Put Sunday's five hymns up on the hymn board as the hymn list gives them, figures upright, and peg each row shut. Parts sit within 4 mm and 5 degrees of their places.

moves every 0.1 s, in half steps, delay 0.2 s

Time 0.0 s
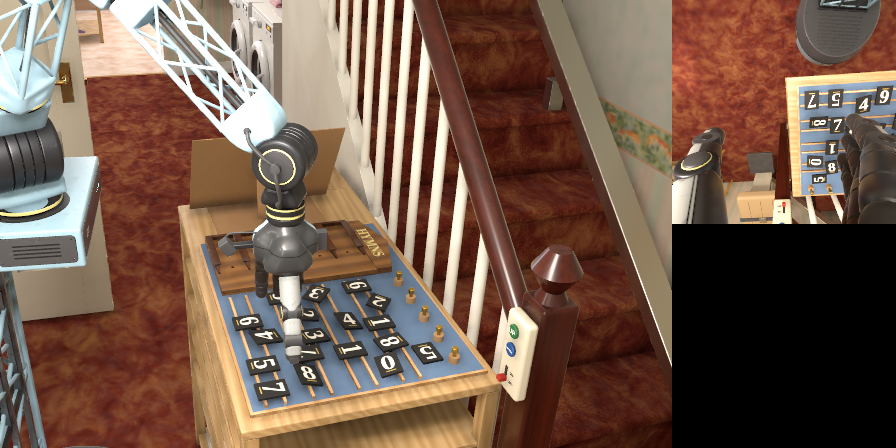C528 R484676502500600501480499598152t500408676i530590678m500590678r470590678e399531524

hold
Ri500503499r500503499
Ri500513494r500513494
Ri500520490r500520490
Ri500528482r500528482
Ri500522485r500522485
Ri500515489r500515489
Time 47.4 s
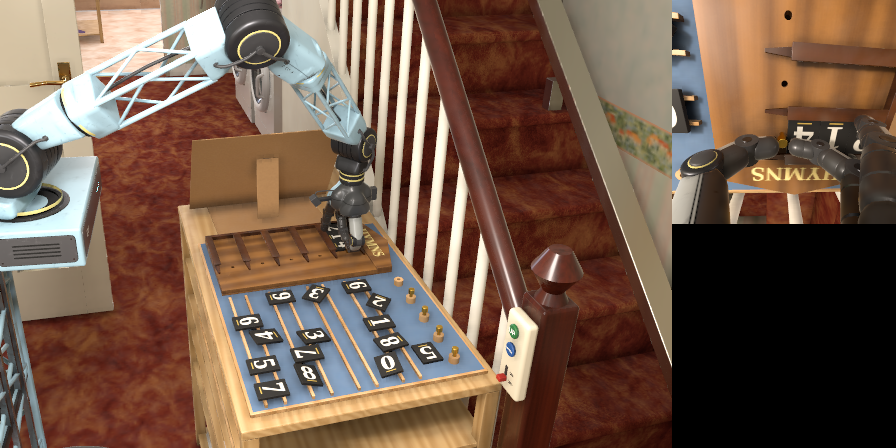C528 R512726653498600506469493595012t500481658i530599675m500516660r470595676e464578580

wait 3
R500490497t500499500i500505497m500501500r500505498
R498478491t500495500i500514491m500505500r500513493
R493474469t500492500i500515491m500508500r500522487
R488480440498498501500t500489500i500515490m500511500r500520488
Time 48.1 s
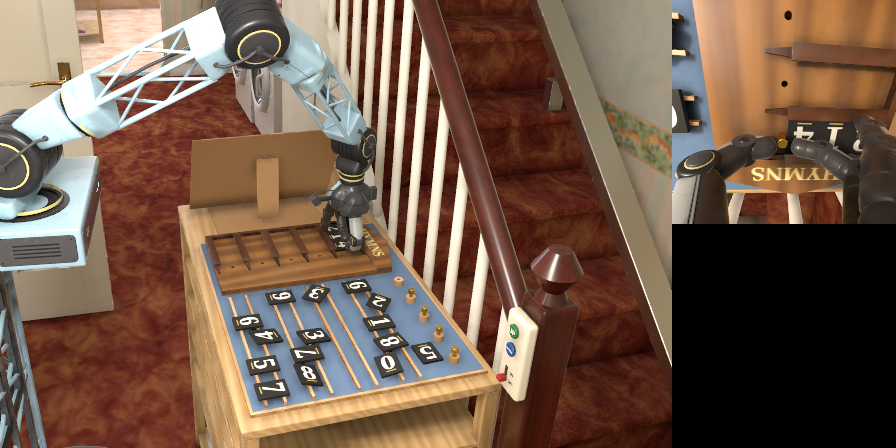C528 R512725653498600506469493595017t500479658i530601674m500519660r470597675e463576580

R483488413498494504500t500488501i500513490m500511500r500517488
R479494396498492507500m500508500e488482422
R477498390498492507500r500505495e487486415
R479498388498492507500t500497500i500505496r500503497
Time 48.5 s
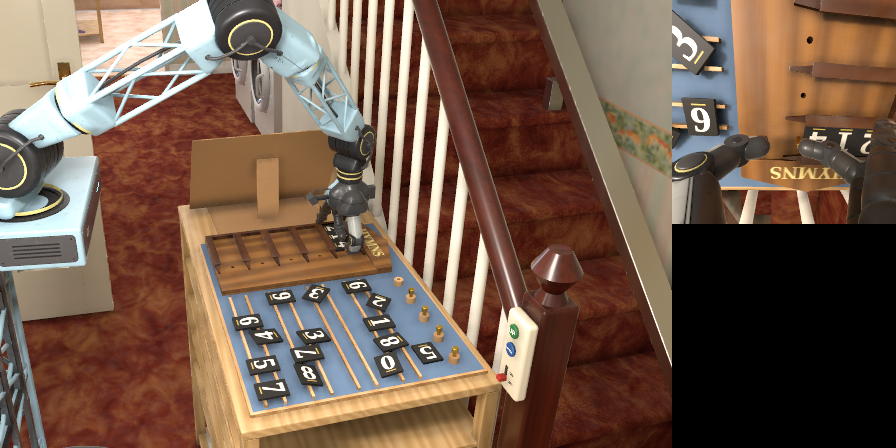C528 R509722640497600505467494594040t500468658i530619662m500531660r470621661e460571569

R479500388498492507500r500502498
R477502387496492508500
R477500387496492508500
R479498388496492508500
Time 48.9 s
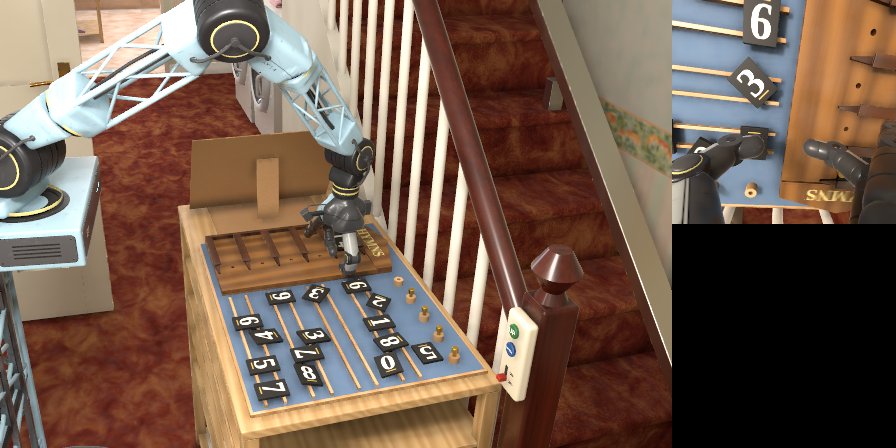C528 R505721617492600504461493592047t500464658i530624658m500534660r470624657e457568553

R477500390498492507500
R477502390498492507500
R477502390496492508500e474498431
R478500391496492508500
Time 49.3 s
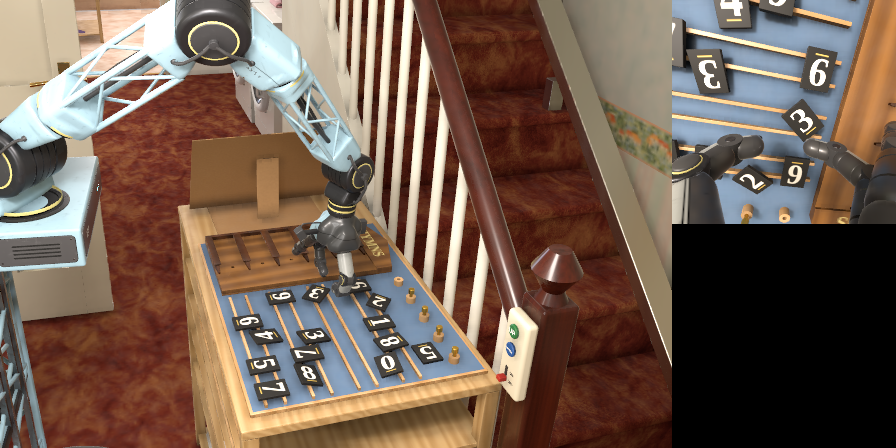C528 R500721594488599502456493590047t500464658i530625657m500534660r470625657e451566539

R480506403498492507500
R484512417497494505500
R489518445497496505500
R495520468495496504500
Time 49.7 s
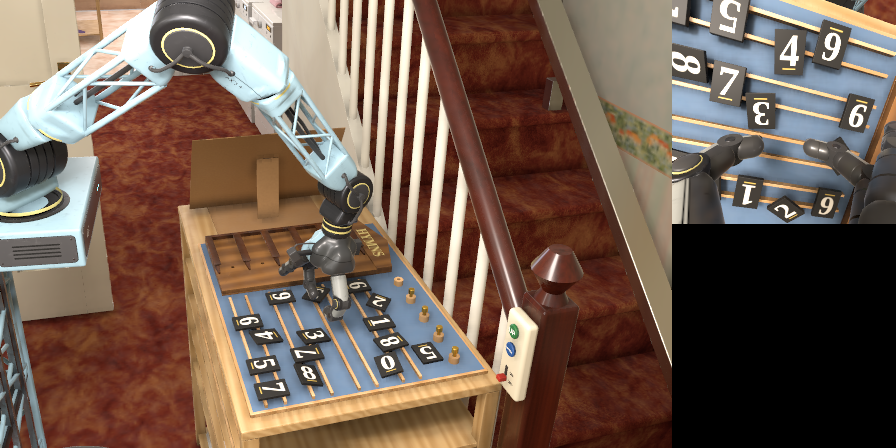C528 R496722575484599500452492587047t500464658i530625657m500534660r470625657e447566529

R497514487
hold
R500500500500500500500
hold
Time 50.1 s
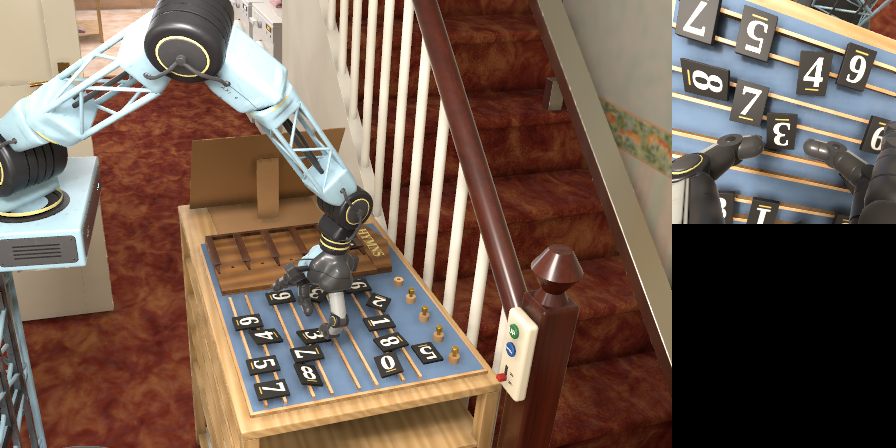C528 R495725567481598497450493586047t500464658i530625657m500534660r470625657e448568526

hold
R500514500
R500528500500502500500
R500534500
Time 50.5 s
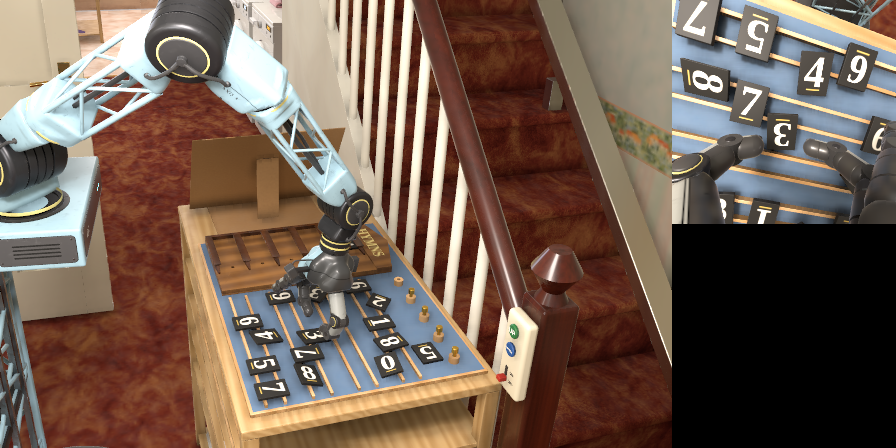C528 R495725567481598498450493586047t500464658i530625657m500534660r470625657e448569525

R501528502
R498518501
R500512500
hold
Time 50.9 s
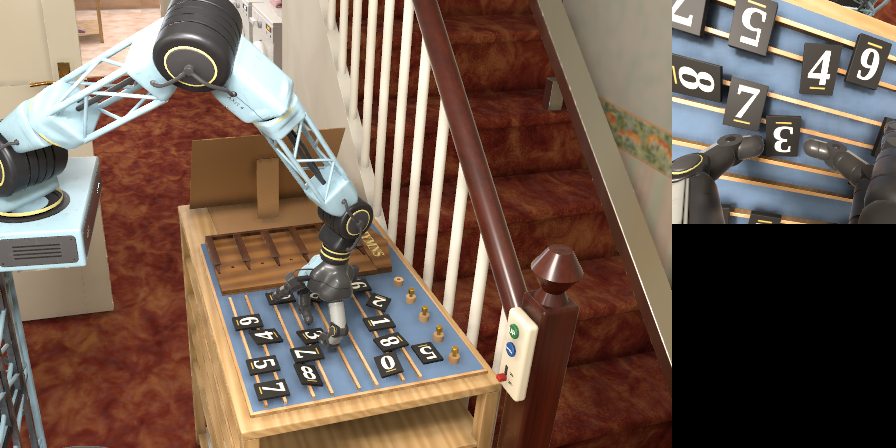C528 R495732567481598498450492586047t500464658i530625657m500534660r470625657e451572526

hold
Rt500501500m500498500
Rt500504500m500495500
hold
Rm500495500
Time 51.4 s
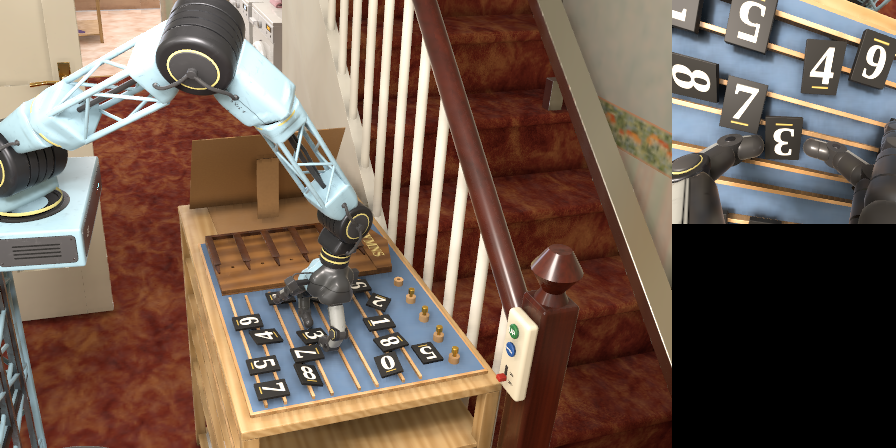C528 R495733567481598498450492586046t500464658i530625657m500533660r470625657e451573526

Rt500504500m500495500
Rt500506500m500495500
Rt500500499m500499500
Rt500502498i500498501m500496498r500498501
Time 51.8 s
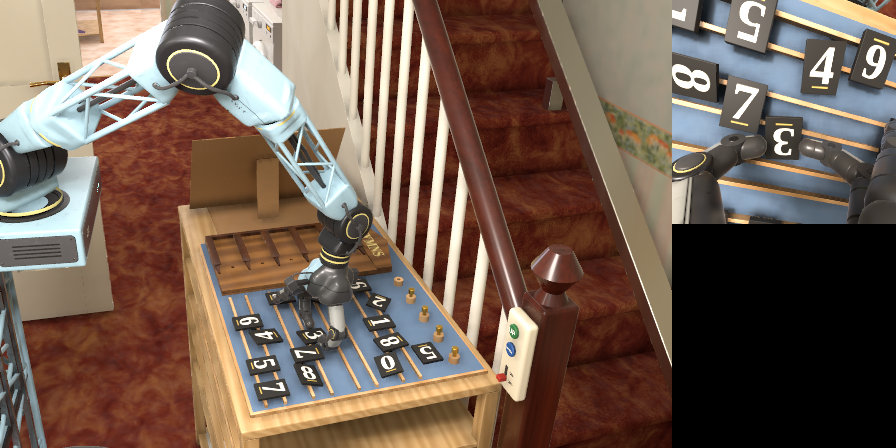C528 R495733567481598498450492586037t500468658i530625657m500528661r470625657e451573526

Rt500503498i500495504m500494497r500493506
Ri500493506r500493506
Rt500505498i500492506m500493497r500493506
Ri500492506m500492497r500492506
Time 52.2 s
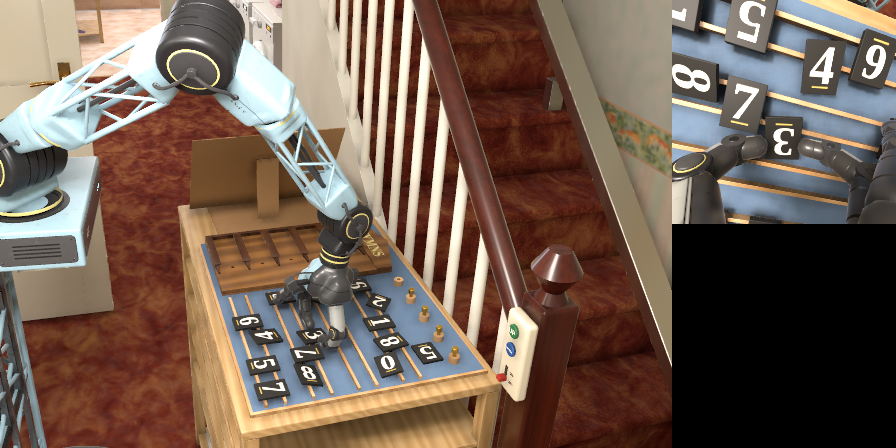C528 R495733567481598498450492586036t500468658i530621660m500527660r470620661e451573526

Rt500506498i500492506m500491497r500492506
Ri500492505r500492505
R500496500t500505498i500492505m500492497r500492505
R498490501i500492505r500492505
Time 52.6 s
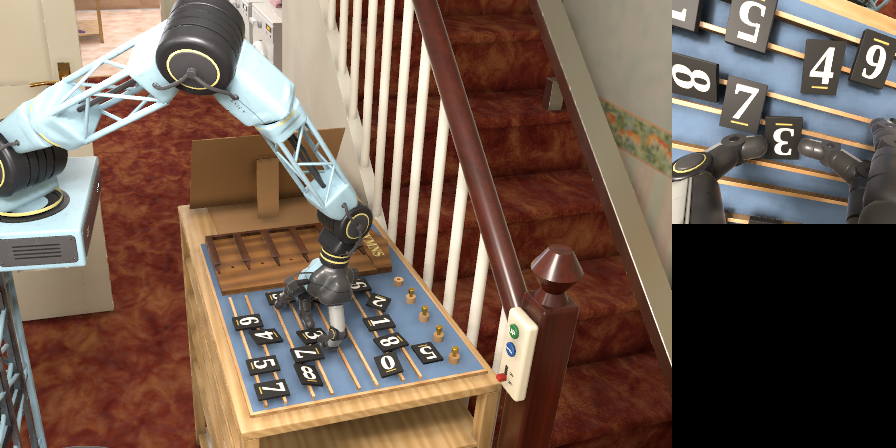C528 R495733567481598498450492586036t500468658i530612666m500527660r470612667e451573526

R499474506502502499500i500492505m500493497r500492505
R501458517503504497500i500492505r500492505
R504454546503506497500i500493503r500494503e486476509
R505464576506506498500t500504498i500496502r500497501
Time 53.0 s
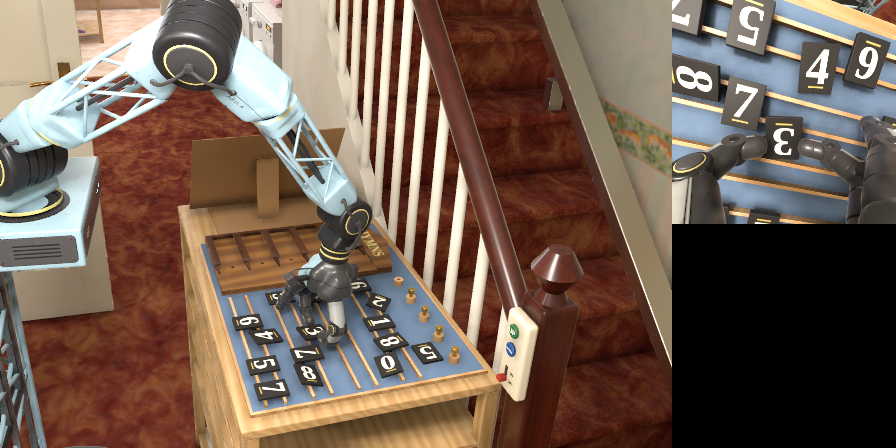C528 R495728568482598499451492587036t500468658i530601673m500527661r470602673e449569526

R508480599507508496500
R509492609507510496500
R508498612506510495500
R508500612508510494500i500501499m500494497
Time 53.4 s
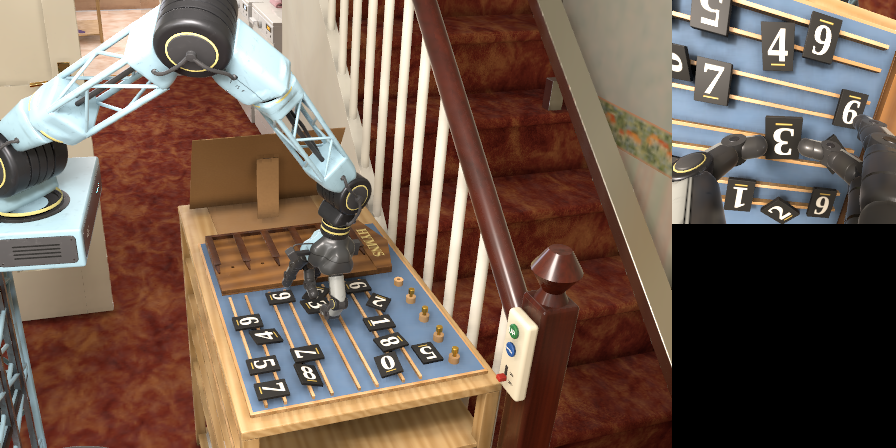C528 R496723584484599503455490589036t500468658i530598675m500527661r470598675e449567530

R508500612508510494500
R507500610509510495500t500504499r500501500
R508500612509508495500i500501499
R509500609508508494500e519510555
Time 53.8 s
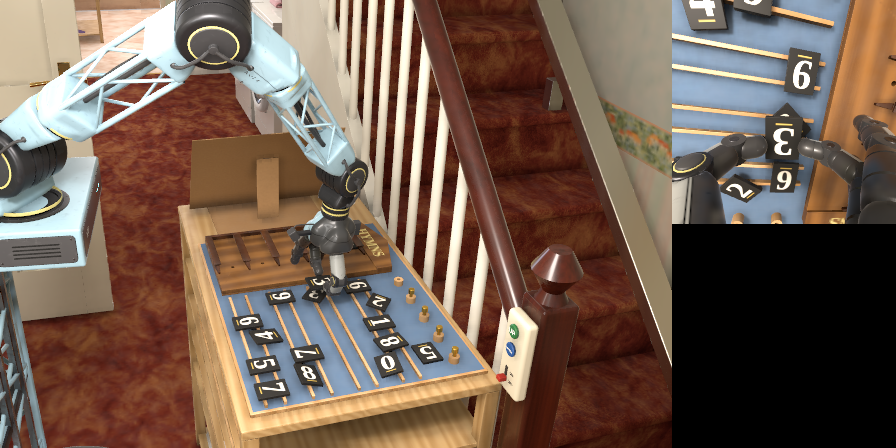C528 R498723607488599509462487592036t500468658i530598675m500527660r470598675e454568542

R508502599508508494500
R506506583506508495500
R504508559506508495500
R502510537505506496500
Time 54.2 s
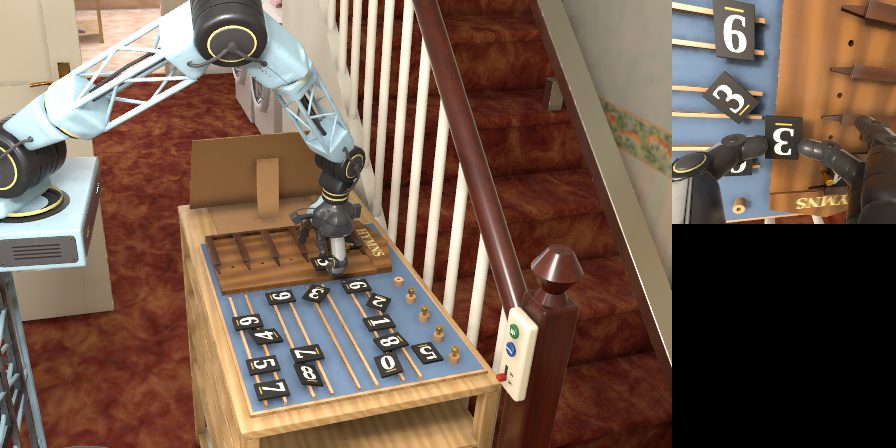C528 R500723630492599514467484593036t500468659i530599674m500527660r470600674e458570556

R501506517
hold
R500500500502500499500
hold
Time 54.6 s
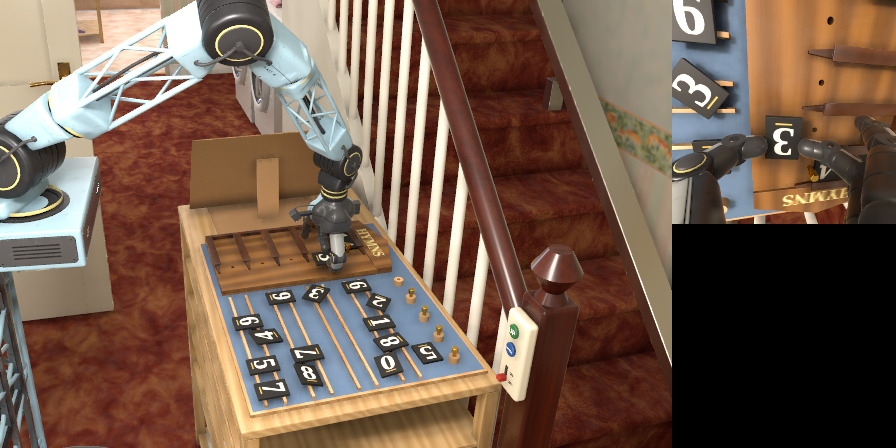C528 R500725635494599516470483594036t500468659i530599674m500527660r470600674e459571560

hold
R501510502
R501520504
R501524504500502500500
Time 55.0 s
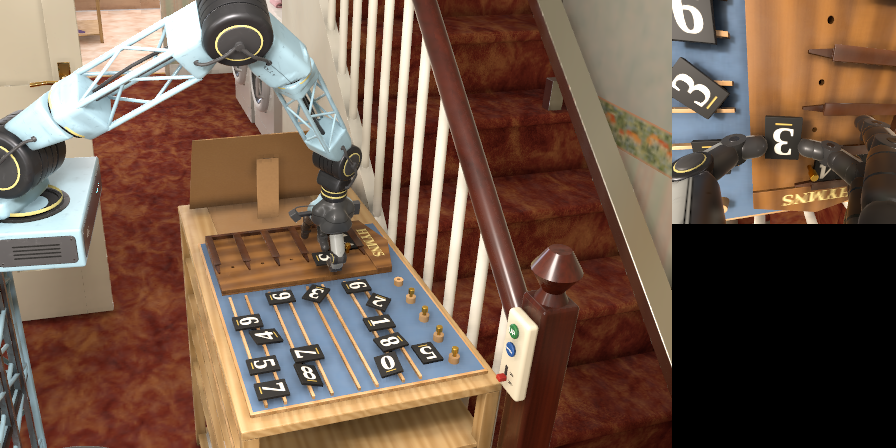C528 R500725635495598517470482594036t500468659i530599674m500527660r470600674e460571560

R500518503t500503499i500501500m500496499
Rt500501500m500498500
Rt500499500i500499500m500501500
Ri500499500
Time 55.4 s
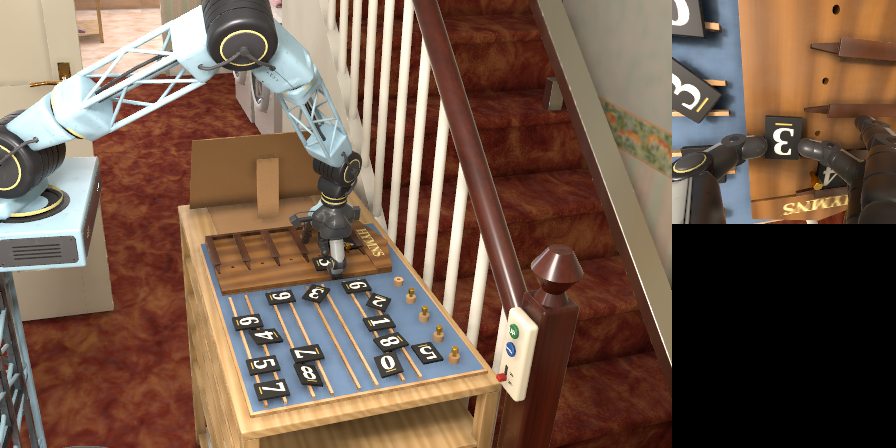C528 R500729636495598517471482594036t500468659i530600674m500527660r470600674e461573561

Rt500498500m500502500
Rt500498500m500502500
Rt500496500m500504500
Rt500497500
Rt500498500
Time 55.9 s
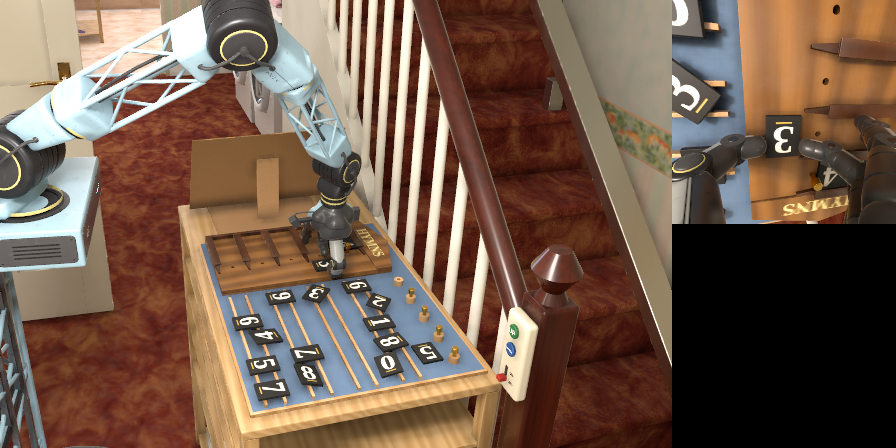C528 R500729636495598517471482594040t500466659i530599674m500529660r470600674e461573561

hold
hold
R499500506
R498498510
R493498513
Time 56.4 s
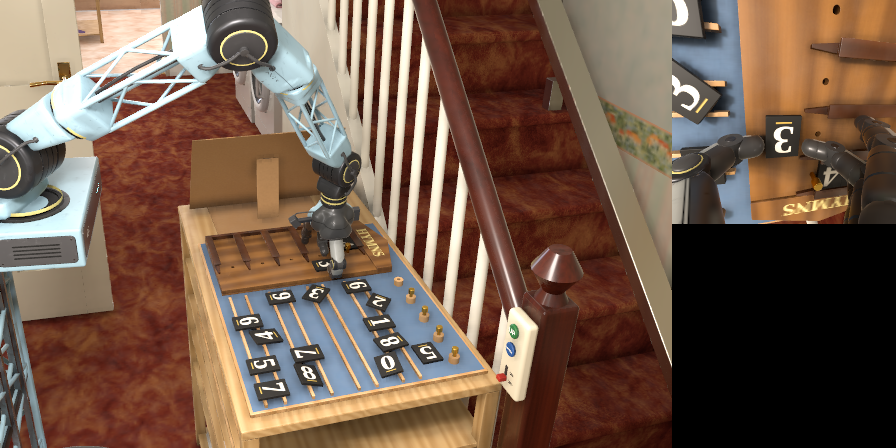C528 R500729636495598517471482594045t500464658i530599674m500532660r470600674e461573562

R490498516
R486500524500498500500i500507496m500501500r500507496
R485500533t500501500i500512494r500513492
R483500540i500513492r500516490
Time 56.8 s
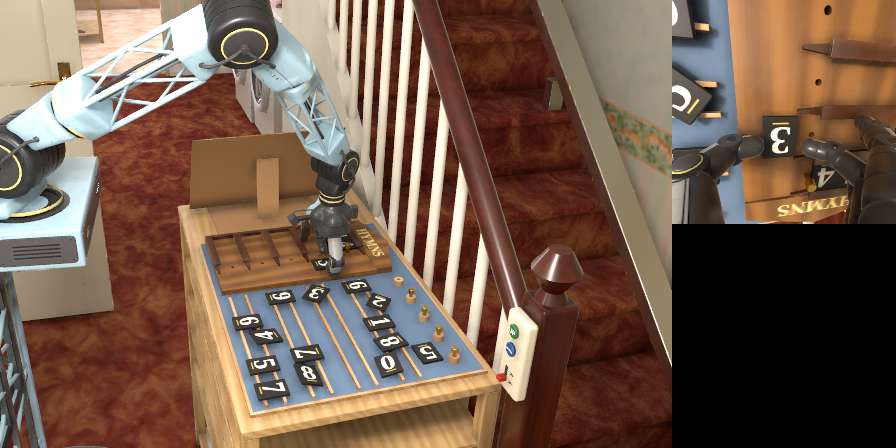C528 R498729639495598517471482594045t500464658i530599674m500532660r470600674e461573564

R486498543i500511493r500513491
R488500539i500510493r500509494
R489500534i500510493r500507495
R492500525i500506496r500505496
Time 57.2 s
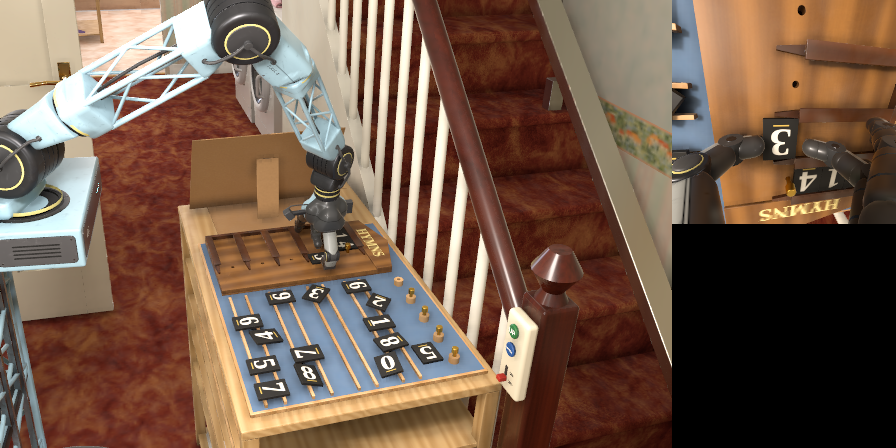C528 R495729647494598517470482594045t500464658i530613666m500533660r470616664e461573571

R494498515i500505496r500503497
Ri500504497r500503497
R498500501r500505496
Rr500503497
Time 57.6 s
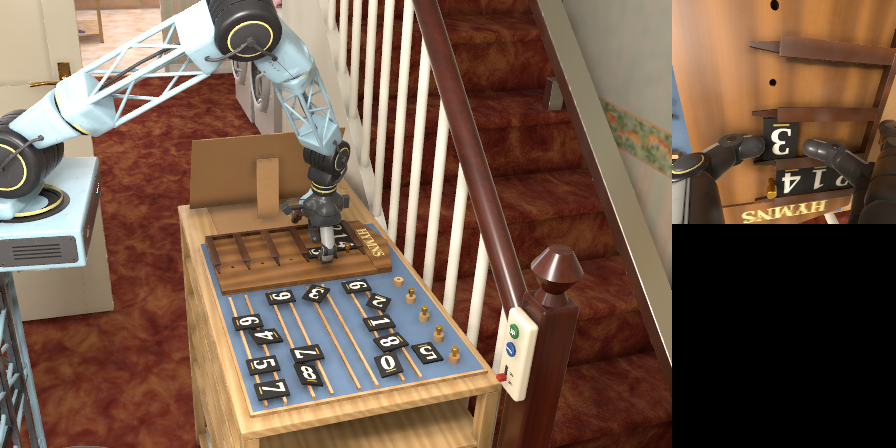C528 R494729651494598517470483594045t500465658i530621660m500533660r470619662e461573574

Ri500501499r500505496
hold
R500498500t500499500m500501500
R502488499
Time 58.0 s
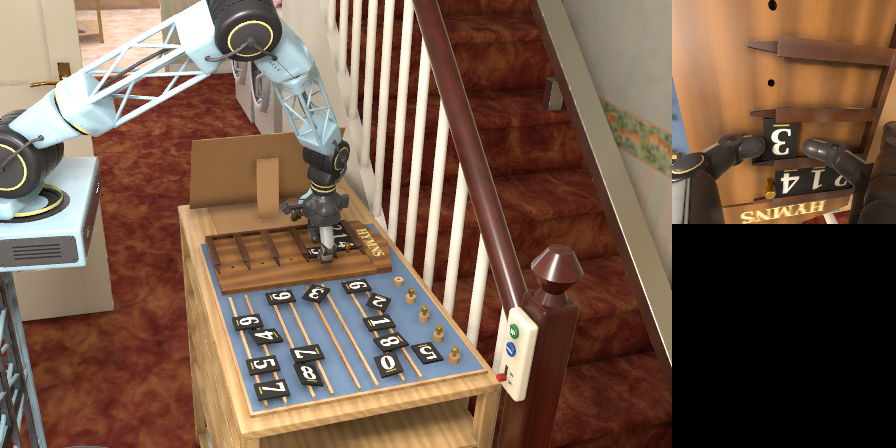C528 R494729651494598517470482594045t500465658i530624658m500533660r470623658e461573574

R502478493500504500500
R511470473499520498500
R522470448499542498500
R535478420497566500500
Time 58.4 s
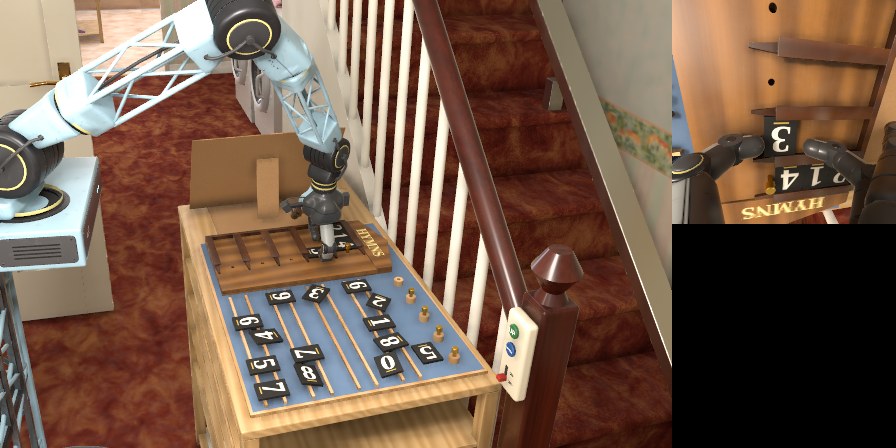C528 R494727651495598517471482594046t500464658i530625657m500533660r470624657e460571573

R543488398497584500500
R550496387496598501500
R552498383496606501500
R552498380494610502500
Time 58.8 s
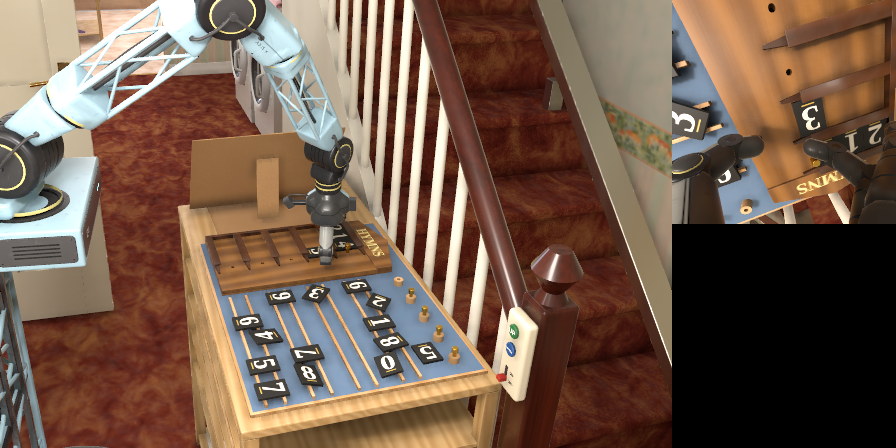C528 R502723633503599515521485597046t500464658i530625657m500534660r470625657e452560572

R552498380494610502500
R552498380497608503500
R553500382497608503500e503502513
R556500379498610504500
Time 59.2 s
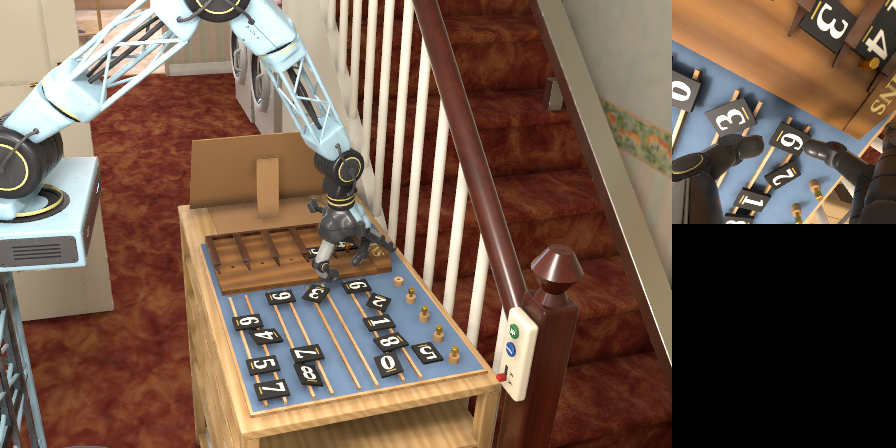C528 R511723612509599508577488562046t500464658i530625657m500534660r470625657e450557575

R555500381498610504500
R555500383498608504500
R550500387499606506500
R544504402501602504500
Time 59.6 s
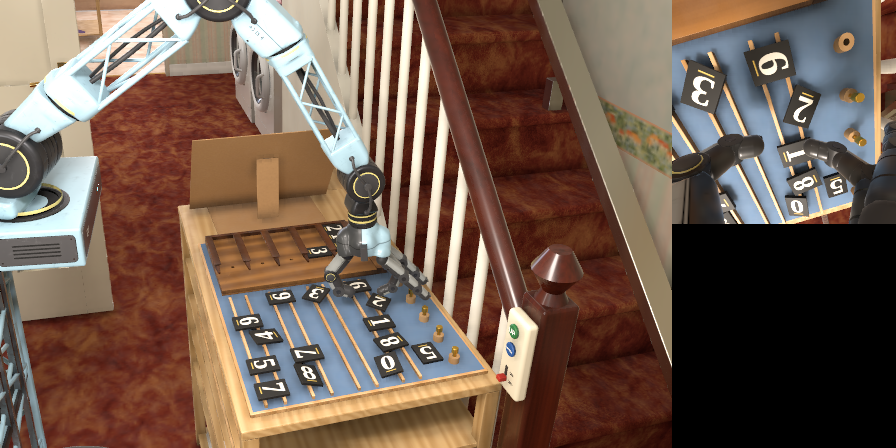C528 R523723587508600500599492489046t500464658i530625657m500534660r470625657e451559576

R537506418501594502500
R525508446501576502500
R516510466500556500500
R507508484500530500500
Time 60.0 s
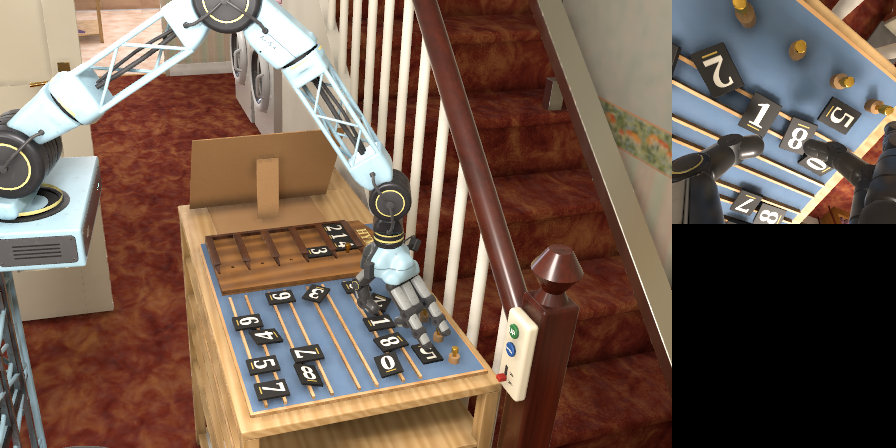C528 R533724565502600497561496421046t500464658i530625657m500534660r470625657e457566577

hold
hold
hold
R499520498500500500500
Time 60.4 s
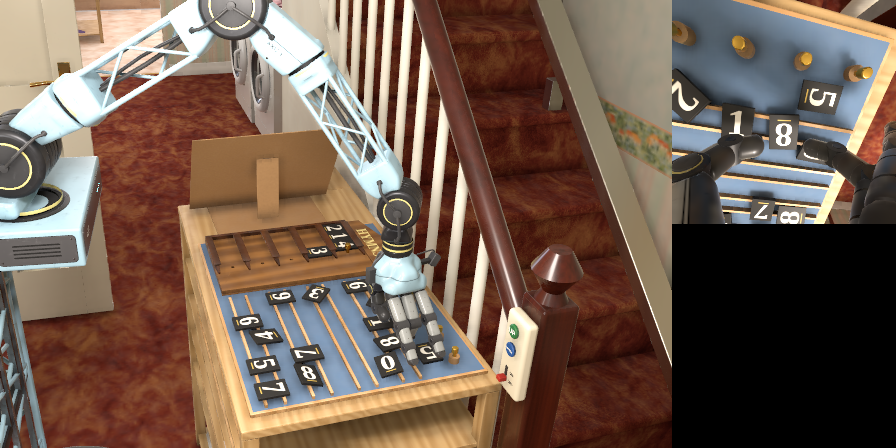C528 R534725562501600497544497410046t500464658i530625657m500534660r470625657e458568578

R498536494
R498542494
R500528497
R498518501
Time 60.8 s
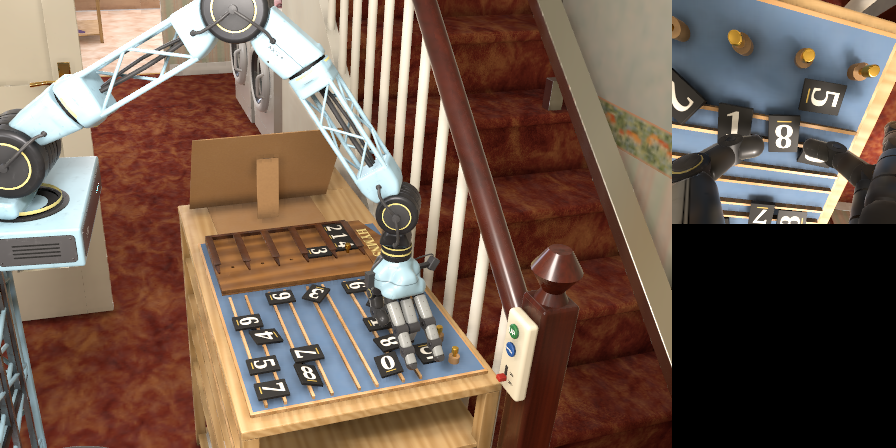C528 R534730561501600497544497410046t500464658i530625657m500534660r470625657e460571577

R500510500
R500506500
Rt500502500m500496500
Rt500504500m500495500
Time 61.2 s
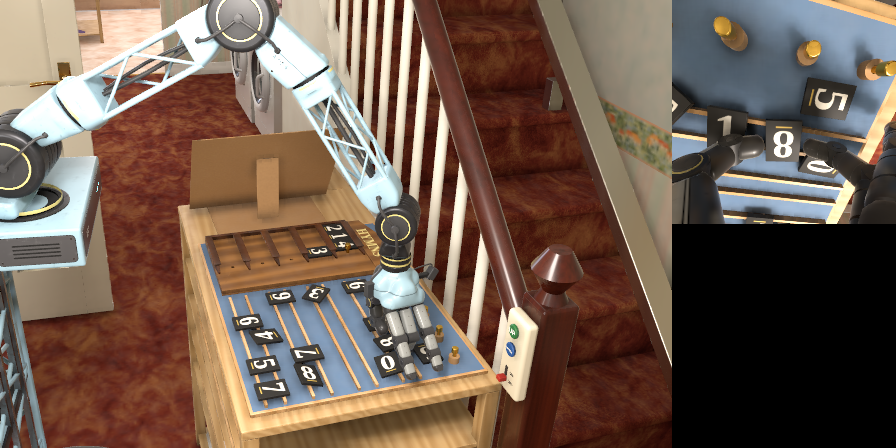C528 R534733561501600497545497411046t500464658i530625657m500534660r470625657e461573577

Rm500495500
Rt500504500m500495500
Rt500506500m500495500
Rm500495499
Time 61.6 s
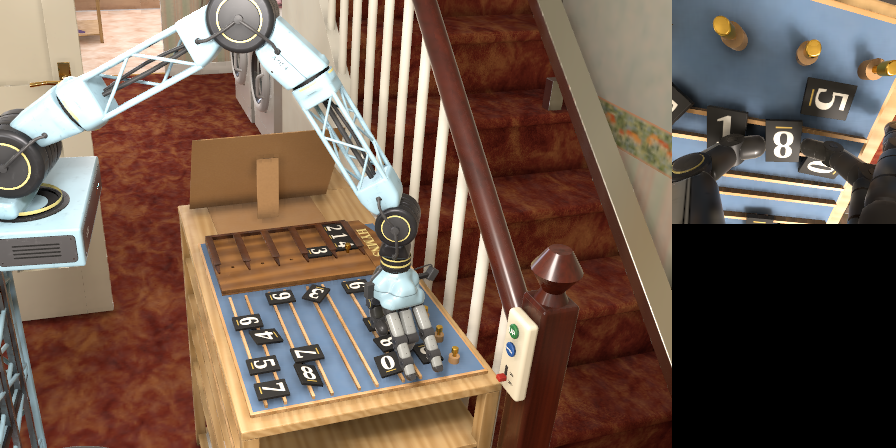C528 R533733561501600498545498410039t500467658i530625657m500529660r470625657e461573576

Rt500501500m500498499
Rt500502499i500496503m500494498r500497503
Rt500504498i500493506m500491496r500493506
Ri500493506
Rt500505498i500492506m500490496r500492506
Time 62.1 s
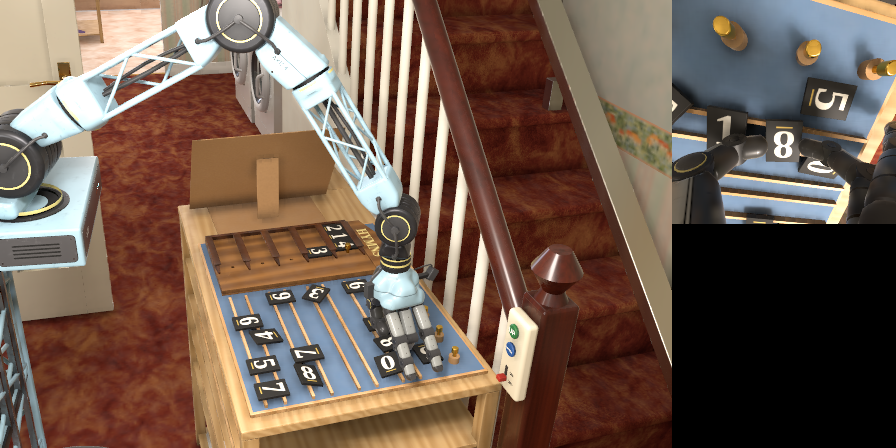C528 R533733561501600498545497410037t500468658i530623659m500528661r470624658e461573577

Ri500492506r500492506
Ri500492506r500492506
Ri500492505r500492505
Ri500492505r500492505
